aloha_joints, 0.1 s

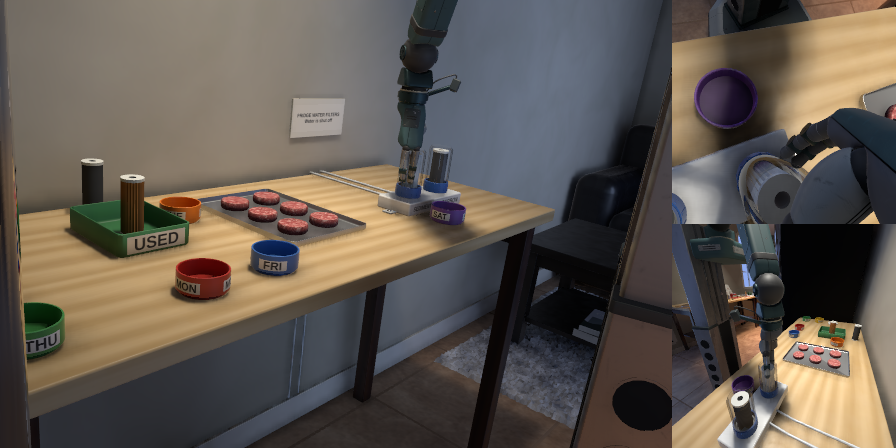R joints 48 85 68 27 -153, 412 -437 110, 15 -58 -80, -20 77 -60, 85, tips 15 -3 124, 21 96 125, 4 97 125. Torso joints 965. Camera -28 836 361, 41 -86 -30, -88 -46 11
[0.842, 1.477, 1.188, 0.476, -2.672, 0.88, 0.015, -0.003, 0.124, 0.021, 0.096, 0.125, 0.004, 0.097, 0.125, 0.965]

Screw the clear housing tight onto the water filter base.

[0.842, 1.478, 1.186, 0.478, -2.669, 0.81, 0.015, 0.003, 0.124, 0.021, 0.091, 0.125, 0.004, 0.092, 0.125, 0.965]
